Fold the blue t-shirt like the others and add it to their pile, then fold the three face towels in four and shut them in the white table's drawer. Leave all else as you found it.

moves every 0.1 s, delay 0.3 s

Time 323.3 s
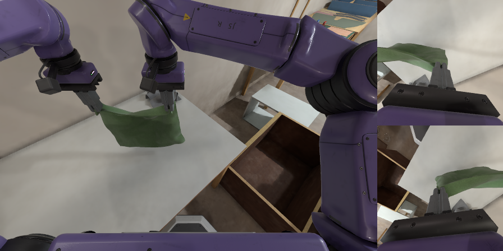C551 R485573328501600500400501499004e562530297 L431574327500600500400500500004e383530259 E500552

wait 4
R500500499 L500499499
R501500493499500500500 L499500493499499500500e495506498
R502501485498500500500 L498501486498499500500e491511497
R503504476497500500500 L497504476497499500500e486518494
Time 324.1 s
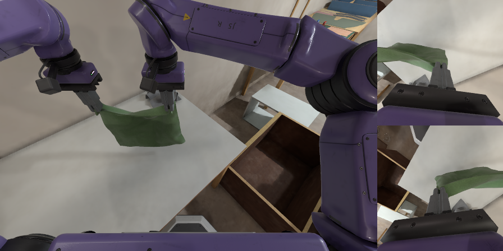C551 R485573328501600500400501499004e562530297 L431574327500600500400500500004e383530259 E500552

R503507469496499500500 L496506469496500500500e484520491
R503510466495499500500 L496510466495500500500e483523490
R503512467494499500500 L497512468494500500500e485523492
R503515470493500500500 L498515471493499500500e487523495
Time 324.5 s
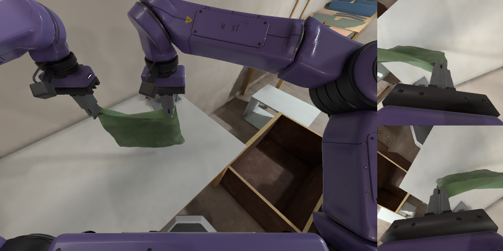C551 R486574322500600498400500500004e564530297 L430574322500600498400500499004e380533258 E500552

R502518474492500500500 L499518474492499500500e489521497
R501523478491500500500 L499523478491499500500e492517499
R501527481489500500500 L499527481490500500500e495513501
R501531482488500500500 L500531482488500500500e496511502
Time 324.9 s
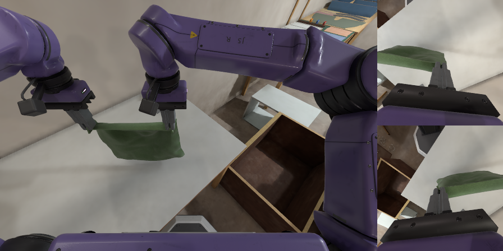C551 R487578312500600492400500499004e568531298 L429578312501600492400500499004e375541255 E500552

R501532483488500500500 L500532482488500500500e497510502
R501532481488500500500 L500531481488499500500e497511502
R500530480488500500500 L500529480488499500500e497510501
R500529478488499500500 L500528478488500500500e497511501
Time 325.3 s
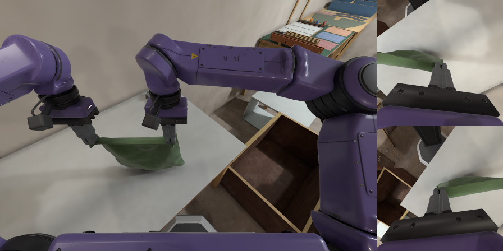C551 R487587305500598480400500500004e569537301 L429587305501598480400501499004e373546255 E500552

R500528477488499500500 L500527477488500500500e497511501
R501527477489499500500 L500527477489500500500
R501527477489500500500 L500526477489500500500
R501526476489500500500 L500526476489500500500
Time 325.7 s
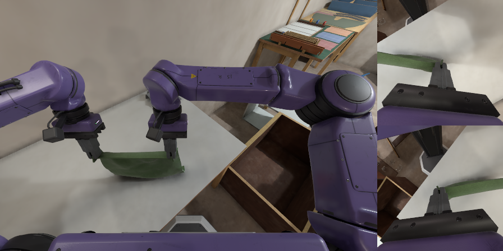C551 R487597299500594467400500499004e570545305 L429597298501594467400501499004e371550256 E500552

R501526476489500500500 L500526476489500500500
R501526475490500500500 L500526476490499501500
R501525476490500500500 L500525476491499501500
R500521479492500500500 L500521479492499500500
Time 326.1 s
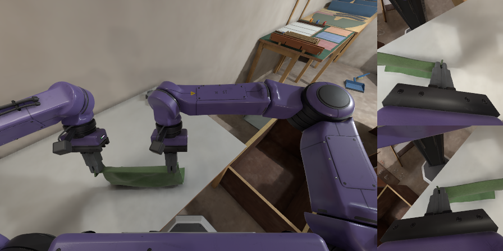C551 R487606291500589455400500499004e570553307 L429606291501589455400501499004e370554255 E500552

R500516483493499500500 L500516483493500500500
R500510490 L500509490
hold
hold
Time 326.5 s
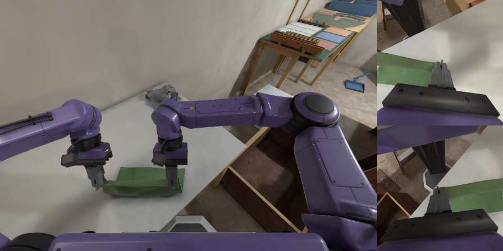C551 R487614283500584446400500500004e571561309 L429614283501584446400500499004e369558255 E500552

hold
hold
L500500500
hold
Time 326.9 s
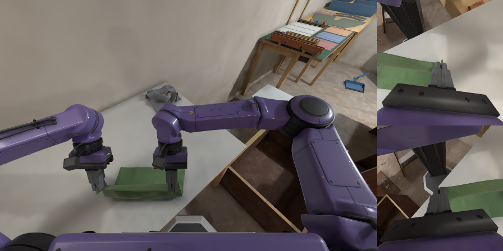C551 R487616281500582443400500499004e570564309 L429616281501583444400500499004e369559255 E500552

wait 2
R501502503498500500500 L500502504498500500500
R501505508496500499500 L500506508496500500500
R501510514493500499500 L500511514493500500500
R501514519491500499500 L500515518491500500500
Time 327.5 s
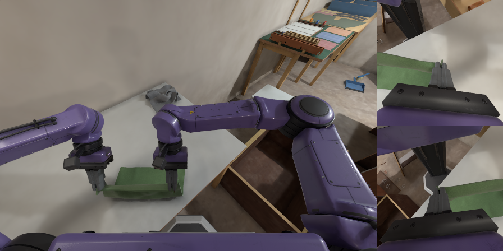C551 R487616281500582443400500499004e570564309 L429616281501583444400500499004e369559255 E500552

R501518520490500500500 L500518520491500500500
R501519520491500500500 L500519520492500500500
R501521519493500500500 L500521519493500500500
R501521518494500500500 L500521518494500500500
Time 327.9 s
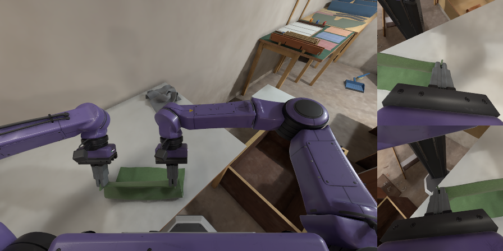C551 R487619286501578437400500500004e570566309 L429619286501578437400500499004e372555261 E500552

R501522517495500500500 L499522517495500500500
R500522516495500500500 L499522517495500500500
R500523516496500500500 L499523517495500501500
R500523516496499500500 L500523517496500501500e514510523
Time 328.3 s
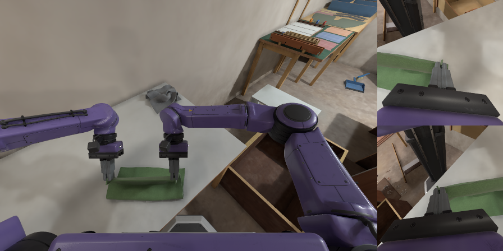C551 R487626292500572430400500500004e567571310 L429626292501572430400500500004e377553272 E500552

R501523516496499499500 L500523517496500501500e514512522
R501523517496499500500 L500523516497500500500
R501523516496500500500 L499523516496500500500
R500523516497500500500 L499524515497500500500
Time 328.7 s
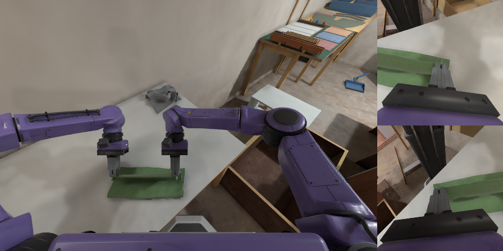C551 R487634298500568426400500500004e564575310 L429634298500568426400500500004e382555280 E500552

R501523515497500500500 L500524515497500500500
R500523514 L500523515498499500500
R501520512498500500500 L500520513
R500515509 L499516510499500500500
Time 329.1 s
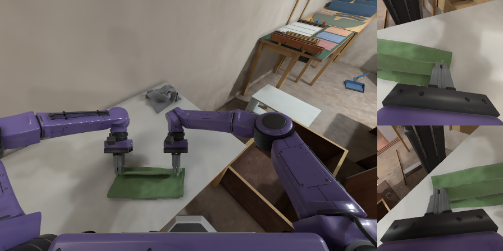C551 R487641303500564423400500500004e559579310 L429641303500564423400500500004e387559287 E500552

R501509506 L499510506
hold
hold
hold
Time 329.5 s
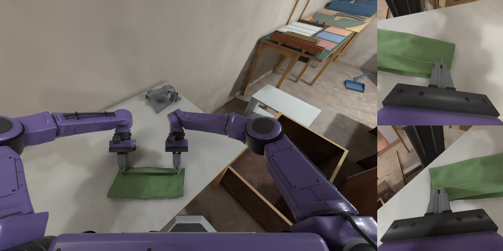C551 R487647307500562422400500500004e554583309 L429648307501562422400500500004e392563292 E500552

R500500497 L500500496
R499500493 L501500493e494501495
R499500490 L501500490
R499500489 L501500489
R499500489 L501500489
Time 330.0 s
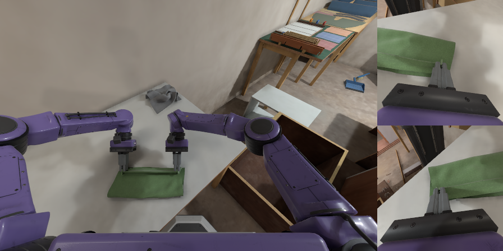C551 R487648307500562422400500500004e553583309 L429648307500562422400500500004e393564293 E500552

R499500490 L501500490
R499500492 L502500493
L501500496
hold
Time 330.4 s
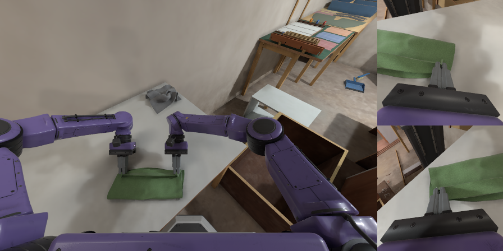C551 R487648304500563422400500500004e555584309 L429648304500562422400500500004e390564291 E500552

hold
R500497500 L500497499500499500500
R500493500 L500493499
R500487499500499500500 L499487498
R500484497 L499484497
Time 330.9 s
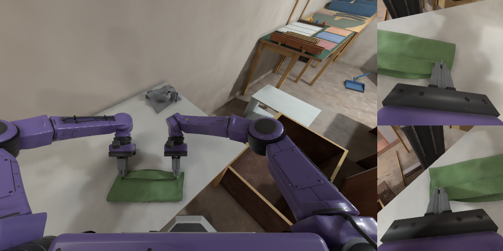C551 R486648302500562422400500500004e556584309 L430648302500562422400500500004e390564291 E500552

R501482494 L499482495
R501483492 L500483492e491491489
R501483488501499500500 L500483487501499501500e488492486
R500485484 L500485483502499501500e486493483
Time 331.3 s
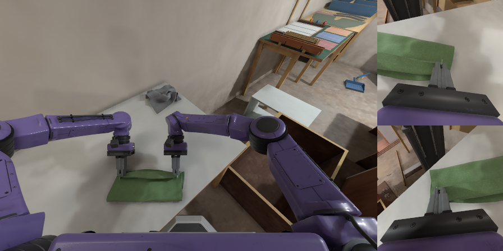C551 R486645302500563422400500500004e557582309 L430645302501562422400500499004e389562289 E500552

R500487482502500500500 L500486483e486494483
R501491484502500500500 L500491484502500500500e489496486
R501497491 L501498491
R501506498 L501506498500500500500
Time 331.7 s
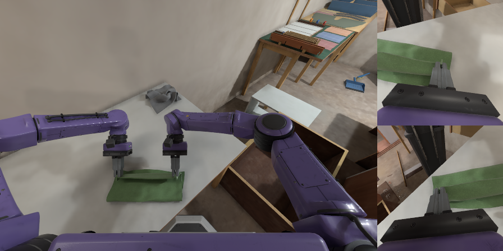C551 R486639299501563423400500499004e560579309 L429639298501564423400500499004e385559285 E500552

R500514504498500500500 L500514504498500500500
R500519507 L500518507
R500520508498500500500 L500520509498500500500
R500518508498499500500 L500518509
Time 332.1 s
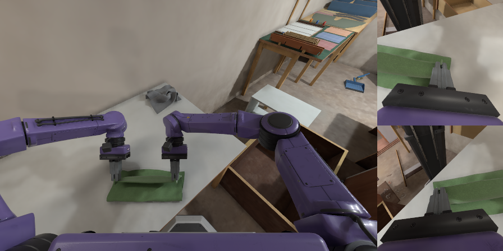C551 R487638295501565424400500499004e562579310 L430638294501565424400500499004e383558282 E500552

R500515507 L500515507499499500500
R500511506 L500511506499499500500
R500507503 L500507504
R500503502500500500500
